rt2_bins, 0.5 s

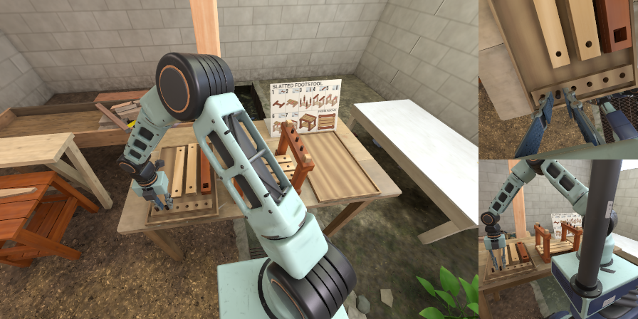R 379 370 788, 0 0 -100, -2 -100 0, 26. Base. Camera -3 124 1458, 65 -10 -75, -15 -99 0

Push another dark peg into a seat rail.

0 128 128 128 128 128 128 255 128 128 128
